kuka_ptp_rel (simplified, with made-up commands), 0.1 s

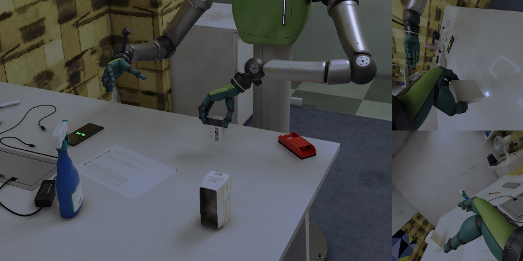R joints -7 37 15 108 87 -29 31, 549 -344 277, 53 83 -19, 85 -51 15, 96, tips 15 -12 123, 21 106 124, 4 106 125, -13 107 122, -28 104 102. L joints 55 26 -85 110 35 -47 -15, 459 -80 116, 53 -6 -85, 9 100 -1, 56, tips 15 -10 124, 21 -81 125, 4 -81 125, -12 -76 122, -28 -78 109. Camera 2075 488 984, -82 -33 -46, -35 94 -4

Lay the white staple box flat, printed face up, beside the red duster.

L: PTP_REL {A1 1.24, A2 3.04, A3 -0.70, A4 -0.24, A5 3.02, A6 2.75, A7 -2.46}
L: GRIP(41.5)
